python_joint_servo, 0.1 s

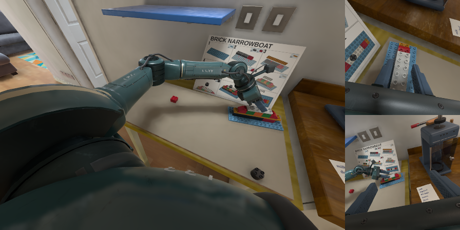R joints 49 75 17 139 -87 87 39, 346 -274 388, 87 33 -38, 34 -94 -5, 110. L joints 83 28 -86 76 -77 42 -25, 617 5 92, 33 -69 -65, -90 -43 0, 38. Torso joints 356. Base. Head 41 47. Camera 89 52 424, 51 45 -73, 66 -75 0
right.servo_j([0.852, 1.302, 0.302, 2.418, -1.512, 1.518, 0.677])
right.gripper.move(0.110)
left.servo_j([1.444, 0.486, -1.508, 1.318, -1.345, 0.731, -0.445])
left.gripper.move(0.038)
torso.move(0.356)
base.move(0.000, 0.000, 0.000)
head.move(0.719, 0.818)

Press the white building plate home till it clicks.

right.servo_j([0.851, 1.301, 0.303, 2.419, -1.513, 1.518, 0.677])
left.servo_j([1.454, 0.490, -1.504, 1.322, -1.341, 0.741, -0.440])
head.move(0.716, 0.818)
